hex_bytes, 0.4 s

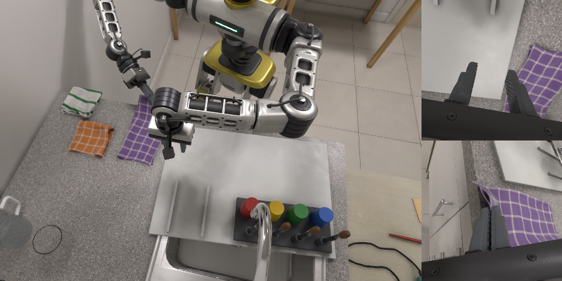R -179 803 577, 59 50 -63, -14 -70 -69, 2. L -81 710 347, 0 100 0, -98 0 20, 39. Base. Camera 1011, 3 89 46, 100 -3 0

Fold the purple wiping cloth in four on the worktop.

84397E7AE94C815968FFF800800800800800800A4F800800800
